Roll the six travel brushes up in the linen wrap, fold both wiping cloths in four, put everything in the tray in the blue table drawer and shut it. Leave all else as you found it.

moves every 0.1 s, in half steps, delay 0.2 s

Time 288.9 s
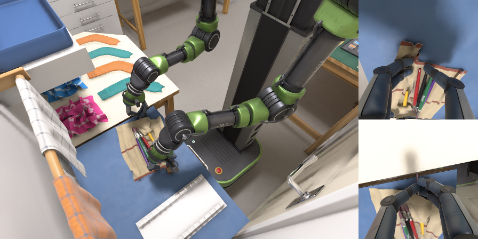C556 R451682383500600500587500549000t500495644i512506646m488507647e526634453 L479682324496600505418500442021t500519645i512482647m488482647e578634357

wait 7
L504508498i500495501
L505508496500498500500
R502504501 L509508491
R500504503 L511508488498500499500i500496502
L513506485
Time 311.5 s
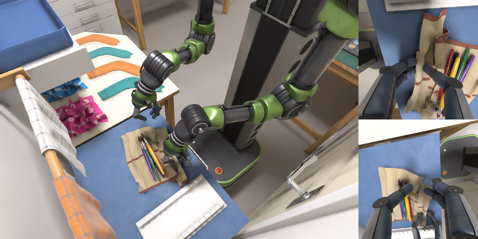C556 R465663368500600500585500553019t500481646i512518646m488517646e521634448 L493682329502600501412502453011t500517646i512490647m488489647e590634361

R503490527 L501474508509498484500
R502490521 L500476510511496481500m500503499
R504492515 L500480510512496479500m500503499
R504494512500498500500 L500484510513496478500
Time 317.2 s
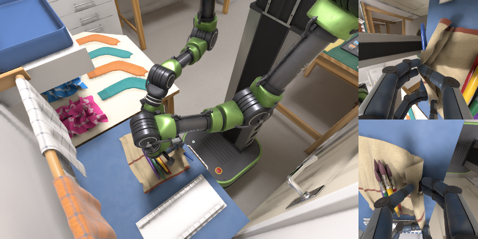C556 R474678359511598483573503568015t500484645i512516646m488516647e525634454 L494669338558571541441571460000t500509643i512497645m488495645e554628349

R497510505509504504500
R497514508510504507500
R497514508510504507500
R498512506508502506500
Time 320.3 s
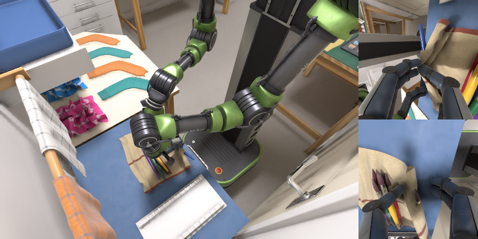C556 R473682360506599491575501566053t500465645i512534647m488534647e524634453 L494669338558571541441571460000t500509643i512497645m488495645e554628349

R499474502492496494500
R500470500489496495500
R502472501489496495500
R500476500491498496500
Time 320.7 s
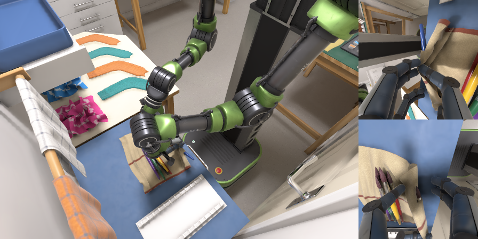C556 R473679360508599489574502567053t500465645i512534647m488534647e524634453 L494669338558571541441571460000t500509643i512497645m488495645e554628349

R500482500495498497500
hold
R502494501
hold
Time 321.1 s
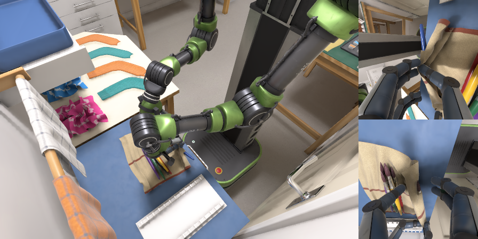C556 R473675360511598483573503568053t500465645i512534647m488534647e525634454 L494669338558571541441571460000t500509643i512497645m488495645e554628349

hold
hold
R502500501498500499500t500505500i500495500m500495500
Rt500512500i500488500m500488500
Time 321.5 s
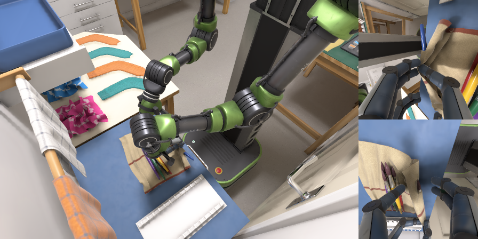C556 R473674360511598483573503568053t500465645i512534647m488534647e525634454 L494669338558571541441571460000t500509643i512497645m488495645e554628349

R503500500498498499500i500488500m500488500
R506498499t500512500i500488500m500488500
R506498499497496500500t500501500i500499500m500499500
R507498500496496499500t500504499i500496499m500496499
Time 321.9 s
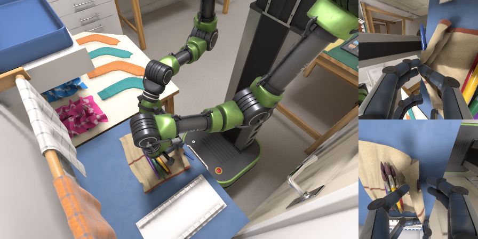C556 R473674360512598483573503569029t500476645i512522647m488523647e525634454 L494669338558571541441571460000t500509643i512497645m488495645e554628349

Rt500504500i500495500m500495500
R504498501497498498500t500504500i500495500m500495500
R504498501498498499500t500503500i500496500m500496500
hold
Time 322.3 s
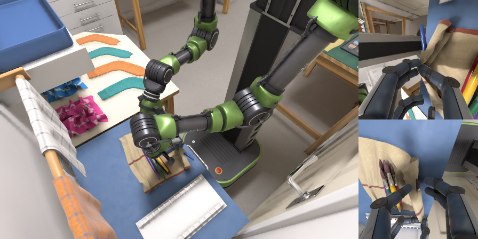C556 R473674360513597481571504570022t500480645i512519646m488519647e525634455 L494669338558571541441571460000t500509643i512497645m488495645e554628349

R503498500t500506498i500495498m500495498
R503498500t500501500i500499500m500499500
Rt500503499i500497499m500497499
Rt500499501i500502501m500501501
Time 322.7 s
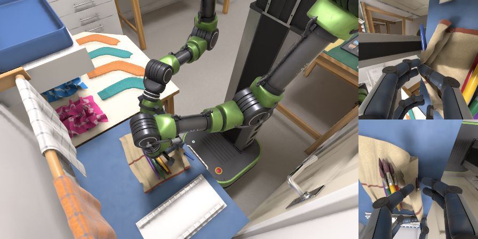C556 R474674360514597481571504571014t500484644i512514646m488515646e525634455 L494669338558571541441571460000t500509643i512497645m488495645e554628349

Rt500501500i500499500m500499500
Rt500505499i500496499m500496499
R502500501t500499501i500501501m500501501
R503504500i500502501m500502501
R503508500
R504514498
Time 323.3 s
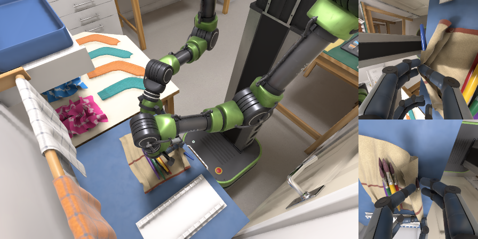C556 R474674360514597481571504571009t500487644i512512646m488513646e525634455 L494669338558571541441571460000t500509643i512497645m488495645e554628349

R504516498
R505518496
R504514498
R504512498
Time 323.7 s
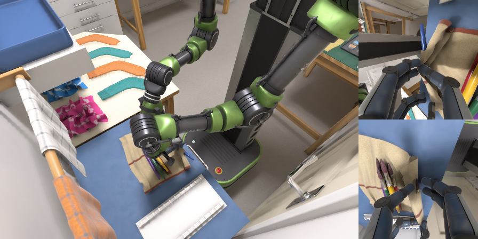C556 R474677359514597481571504571015t500484645i512515647m488515647e525634455 L494669338558571541441571460000t500509643i512497645m488495645e554628349

hold
hold
hold
R501500498
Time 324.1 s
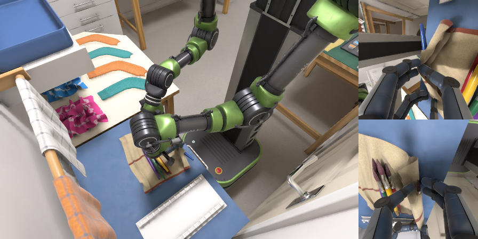C556 R475679359514597481571504571015t500484645i512515647m488515647e525634455 L494669338558571541441571460000t500509643i512497645m488495645e554628349

hold
R503502500
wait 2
R502498501
hold
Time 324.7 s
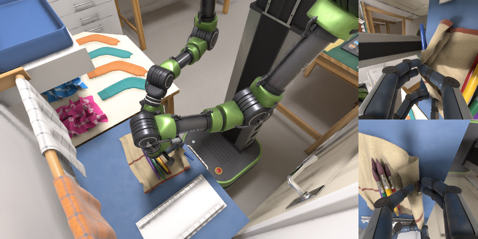C556 R475679359514597481571504571015t500484645i512515647m488515647e525634455 L494669338558571541441571460000t500509643i512497645m488495645e554628349

Rt500504500i500496500m500495500
Rt500505500i500495500
Rt500505500i500495500m500494500
Rt500505500i500495500m500494500
Rt500505500i500495500m500494500
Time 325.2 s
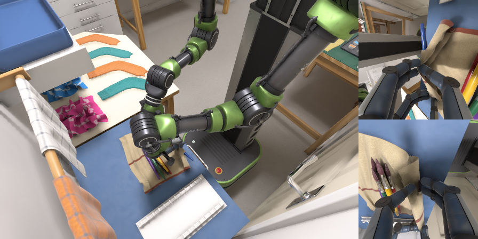C556 R475679359514597481571504571009t500486646i512513647m488512647e525634455 L494669338558571541441571460000t500509643i512497645m488495645e554628349

Rt500505500i500495500m500494500
Rt500505500i500495500m500494500
Rt500505500i500494500m500494500
Rt500505500i500494500
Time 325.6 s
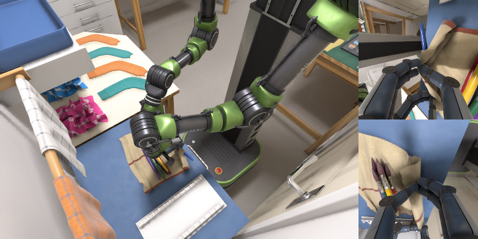C556 R475679359514597481571504571000t500492646i512507647m488506647e525634455 L494669338558571541441571460000t500509643i512497645m488495645e554628349

Rt500504498i500497498m500496498
Rt500509496i500493497m500492496
Rt500513493i500490495m500489494
Rt500513494m500489495
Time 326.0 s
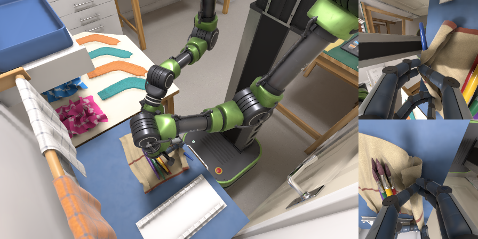C556 R475679359514597481571504571000t500495647i512503648m488503648e525634455 L494669338558571541441571460000t500509643i512497645m488495645e554628349

hold
hold
Rt500509495i500493496m500492496
Rt500500498i500501498m500501498
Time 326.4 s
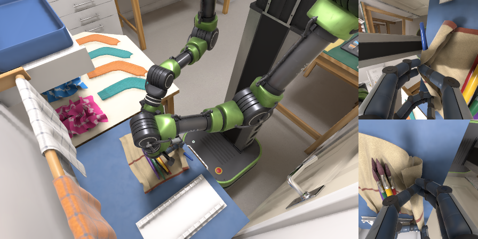C556 R475679359514597481571504571000t500497645i512502647m488502647e525634455 L494669338558571541441571460000t500509643i512497645m488495645e554628349

Rt500490500i500510500m500511500
Rt500486501i500513501m500514500
Rt500488501i500511501
Ri500507500
hold
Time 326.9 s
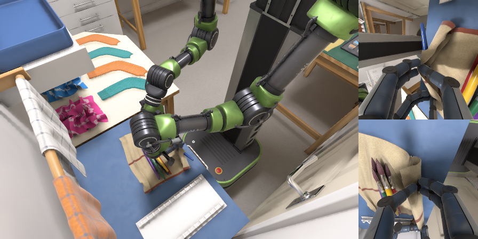C556 R475679359514597481571504571008t500487645i512512647m488512647e525634455 L494669338558571541441571460000t500509643i512497645m488495645e554628349

hold
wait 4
R502496501
R500490503
R499482504498500503500
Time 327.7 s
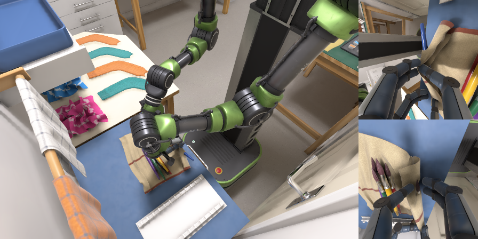C556 R475679359514597481571504571017t500483645i512516646m488516647e525634455 L494669338558571541441571460000t500509643i512497645m488495645e554628349

R501478506495502507500
R503482507491504513500
R507486507487506518500
R509492509485506521500
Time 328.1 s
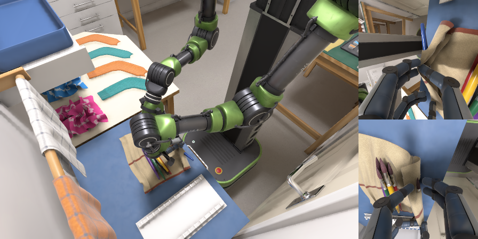C556 R475676359511597479571507570017t500483645i512516646m488516647e526634456 L494669338558571541441571460000t500509643i512497645m488495645e554628349

R510494507484506523500
R507496507483506524500
R510498507483508524500
R510498507483508524500
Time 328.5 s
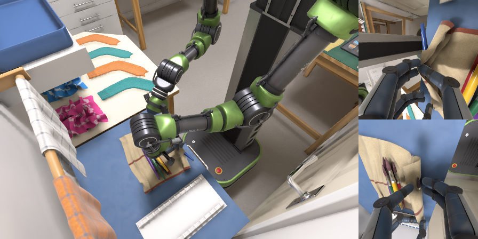C556 R475675360496595468572525565017t500483645i512516646m488516647e531632466 L494669338558571541441571460000t500509643i512497645m488495645e554628349

R510498507483508524500
R508498506484506523500
R508498506485506521500
R507498505487504518500
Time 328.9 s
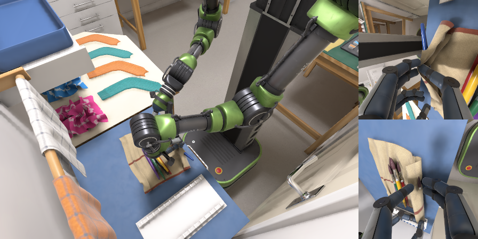C556 R476675361482590460570540559017t500483645i512516646m488516647e532631472 L494669338558571541441571460000t500509643i512497645m488495645e554628349

R506498502491502513500
hold
hold
hold
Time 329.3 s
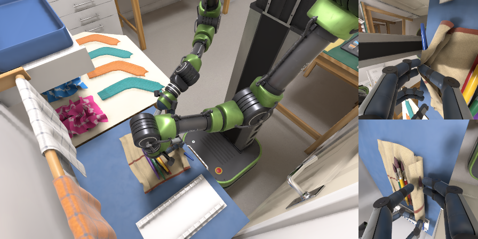C556 R477674362472584454567552554017t500483645i512516646m488516647e532629478 L494669338558571541441571460000t500509643i512497645m488495645e554628349

hold
R502502501
R501504498
R501510496
R499514492
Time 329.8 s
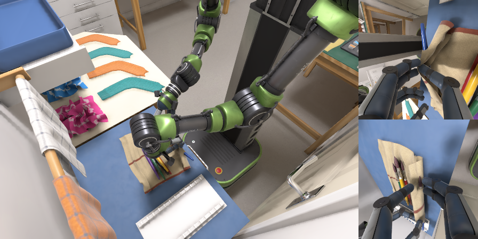C556 R477675362472584454567552554017t500483645i512516646m488516647e532629478 L494669338558571541441571460000t500509643i512497645m488495645e554628349

R499518492
R496520492
R497520493
R497520493
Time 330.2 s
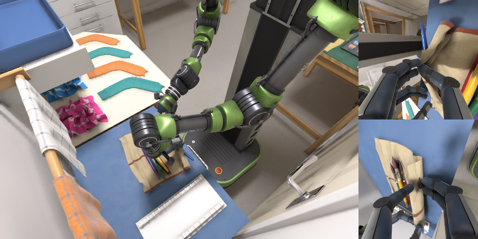C556 R476678360472584454567552554017t500483645i512516646m488516647e531630476 L494669338558571541441571460000t500509643i512497645m488495645e554628349

R500514493
R499510494
hold
hold
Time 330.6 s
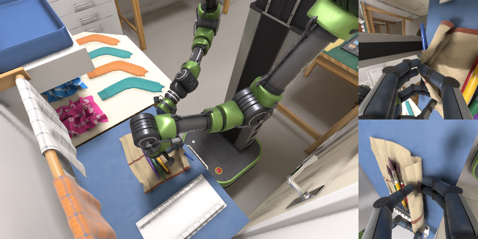C556 R476681359472584454567552554017t500483645i512516646m488516647e531630475 L494669338558571541441571460000t500509643i512497645m488495645e554628349

hold
hold
R505494503
R507490505
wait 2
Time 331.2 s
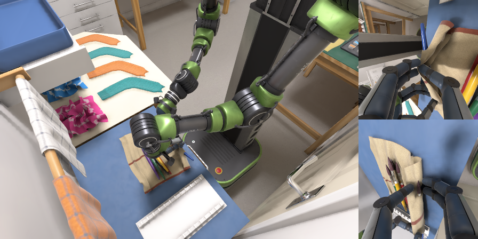C556 R476681359472584454567552554017t500483645i512516646m488516647e531631475 L494669338558571541441571460000t500509643i512497645m488495645e554628349

hold
Rt500501500m500498500
Rt500505500i500496500m500494500
hold
Rt500505500i500496500m500494500
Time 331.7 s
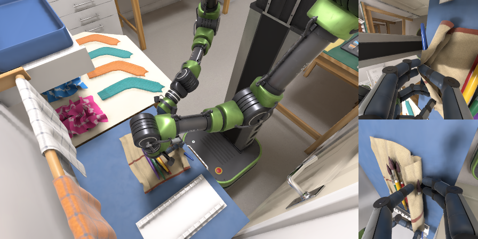C556 R476680359472584454567552554016t500483645i512516646m488516647e531630475 L494669338558571541441571460000t500509643i512497645m488495645e554628349

Rt500505500i500496500m500494500
Rt500505500i500496500m500494499
Rt500505500i500496500m500494499
Rt500505500i500495500m500494500
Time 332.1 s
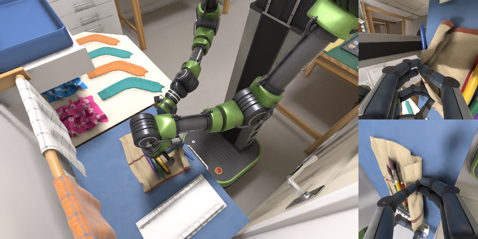C556 R476680359472584454567552554002t500490646i512511646m488508647e531630475 L494669338558571541441571460000t500509643i512497645m488495645e554628349

Rt500505500i500495500m500495500
Rt500505500i500495500m500495500
Rt500505499i500495500
Ri500495500m500498499
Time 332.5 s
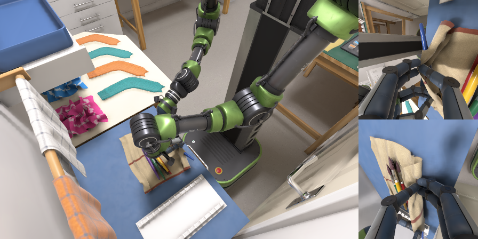C556 R476680359472584454567552554000t500494646i512506647m488504647e531630475 L494669338558571541441571460000t500509643i512497645m488495645e554628349

Ri500499499m500496498
Rt500507497i500496498m500493497
Rt500509496i500495497m500492497
Rt500509496m500491497
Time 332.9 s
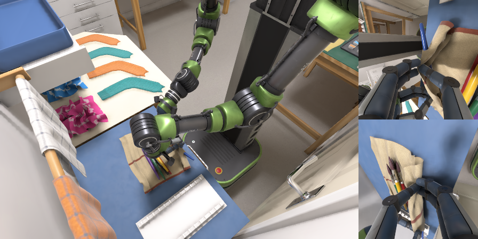C556 R476680359472584454567552554000t500495646i512504647m488504648e531630475 L494669338558571541441571460000t500509643i512497645m488495645e554628349

hold
hold
R502498501
Rm500492496
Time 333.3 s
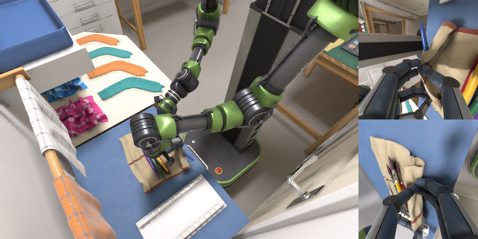C556 R476680359472584454567552554000t500496646i512504646m488503648e531630475 L494669338558571541441571460000t500509643i512497645m488495645e554628349

hold
hold
hold
hold
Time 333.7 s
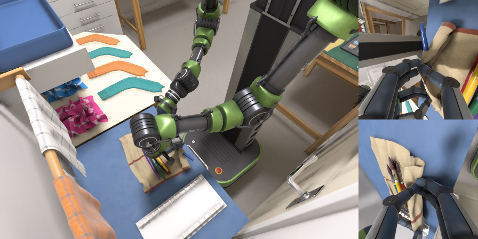C556 R476680359472584454567552554000t500496646i512504646m488503648e531630475 L494669338558571541441571460000t500509643i512497645m488495645e554628349

Rt500502497i500500499m500498497
Rt500493499i500508500m500507499
Rt500487499i500512500m500512499
Rm500512500
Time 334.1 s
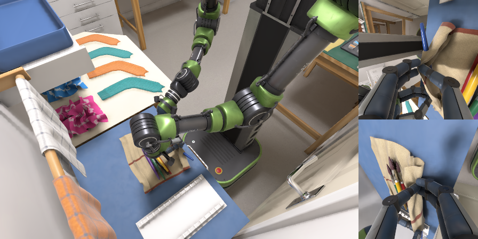C556 R476680359472584454567552554000t500495645i512504646m488504647e531630475 L494669338558571541441571460000t500509643i512497645m488495645e554628349

hold
hold
hold
hold
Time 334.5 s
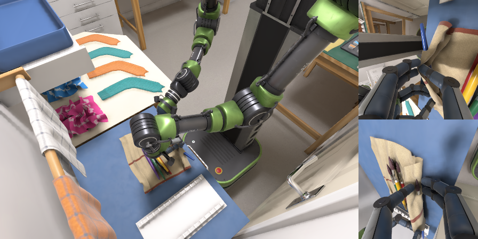C556 R476680359472584454567552554015t500483645i512515646m488515647e531630475 L494669338558571541441571460000t500509643i512497645m488495645e554628349

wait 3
R503496502 L500502500
R505492503 L498506499
R507486507 L495512497
R507480510501502498500 L495516494
R503480510506502495500 L495518494
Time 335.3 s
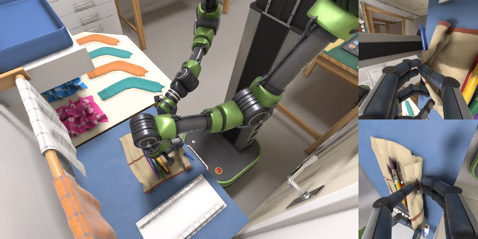C556 R476679359472584454567552554016t500483645i512516646m488516647e531630476 L494670338558571541441571460000t500509643i512497645m488495645e554627349

R501484506515502489500 L495516494
R499488502520500485500 L495512497
R498490499523500482500 L497510498
R498492499521500481500 L497508498
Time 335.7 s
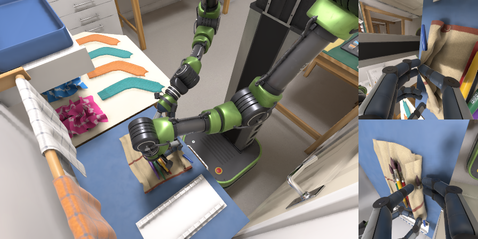C556 R477676361474587458569548555016t500483645i512516646m488516647e531630476 L493673337558571541442571461000t500509643i512497645m488495645e552627349

R498492499521502481500 L498506499
R498494499522500483500 L498504499
R497492498522500483500 L498506499
R497494498522500483500 L498506496
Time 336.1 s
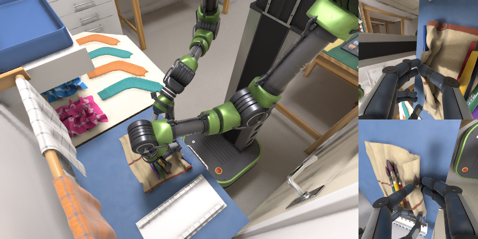C556 R476675361484594470573531560017t500483645i512516646m488516647e530632469 L492675336558571541442571461000t500509643i512497645m488495645e552627348

R497494498521502481500 L498506496
R496494499520502482500 L498506499
R496494499519502484500 L498506499
R498496499516500487500
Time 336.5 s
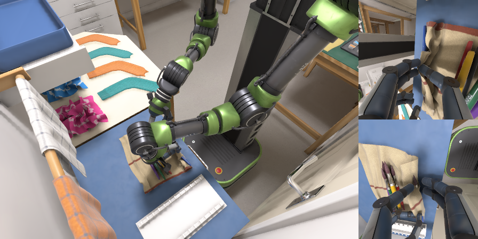C556 R476675361494598483576515563017t500483645i512516646m488516647e527634460 L491676336558571541441571460000t500509643i512497645m488495645e551626348

R498496499511500491500 L500502500
hold
hold
hold
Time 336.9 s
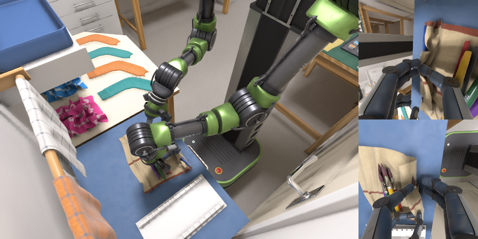C556 R475674361503600493577502564017t500483645i512516646m488516647e524634453 L491677336558571541441571460000t500509643i512497645m488495645e551626348

R501502498502498501500t500499500m500499500
R501504496503496502500t500500501
R499508492507492505500
R496510488507490505500t500501500
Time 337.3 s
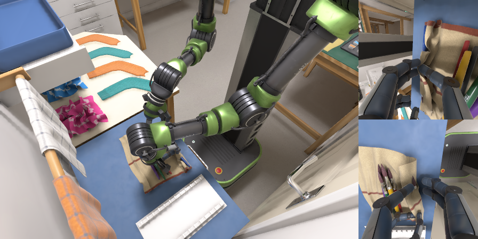C556 R475674361503600495577501564017t500482645i512516646m488516647e523634452 L491677336558571541441571460000t500509643i512497645m488495645e551626348

R496514488507490505500
R498518489505492503500
R499522494
R501522498500498503500
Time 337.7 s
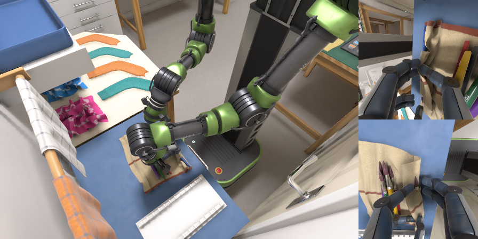C556 R474676358501600499573500568016t500483645i512516646m488515647e522634449 L491677336558571541441571460000t500509643i512497645m488495645e551626348

R502522501
R502520501
R502516501
R502512501
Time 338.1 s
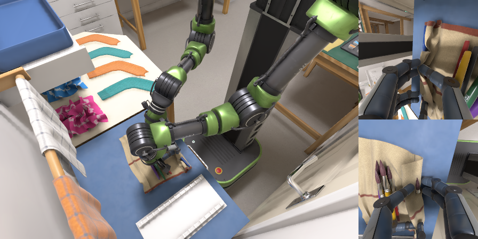C556 R474681358500600500572500569015t500483645i512516646m488515647e522634449 L491677336558571541441571460000t500509643i512497645m488495645e551626348

hold
R502502501
hold
hold
